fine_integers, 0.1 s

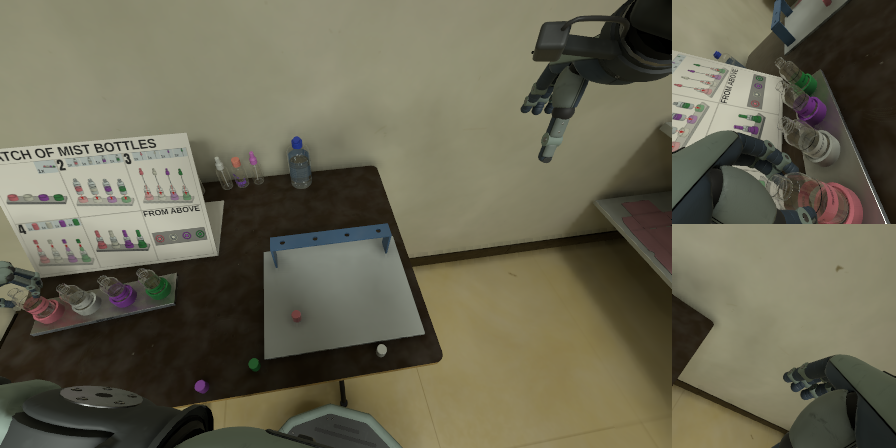R 485 -149 440, 0 0 -100, 100 0 0, 81, tips 13 -10 103, 18 89 104, 3 90 105, -11 90 102. L 228 682 94, -1 -2 -100, -79 61 -1, 27, tips 13 -19 104, 20 -59 105, 5 -58 105, -8 -36 47. Base. Head 13 52. Camera 126 20 651, 60 14 -79, 22 -97 0
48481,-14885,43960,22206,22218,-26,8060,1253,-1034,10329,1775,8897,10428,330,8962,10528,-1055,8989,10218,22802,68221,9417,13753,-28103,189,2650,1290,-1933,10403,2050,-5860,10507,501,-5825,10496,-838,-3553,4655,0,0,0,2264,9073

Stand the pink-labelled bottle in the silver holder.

48465,-14904,43961,22213,22226,-13,8060,1251,-1032,10330,1776,8896,10428,329,8961,10529,-1056,8988,10219,22846,68246,8207,13763,-28105,217,1120,1391,-3415,10019,1909,-5052,10323,505,-5098,10273,-836,-3556,4648,-10,-2,0,2265,9071
